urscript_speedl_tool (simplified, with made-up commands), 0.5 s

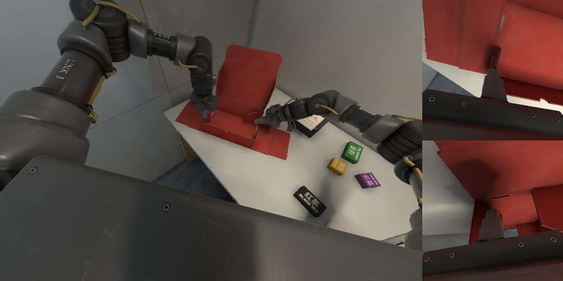R 236 572 456, -59 76 29, -40 5 -92, 0. L -28 517 451, 2 100 5, 93 0 -38, 0. Base. Camera 604, 0 86 51, 100 0 0

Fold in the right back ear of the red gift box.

right: speedl(in_tool([-0.005, -0.018, 0.005, -0.05, -0.02, 0.03]), a=5)
right: rq_move(255)
left: speedl(in_tool([0.000, 0.000, 0.000, 0.00, 0.00, 0.00]), a=5)
left: rq_move(255)
set_base([0.000, 0.000, 0.000])
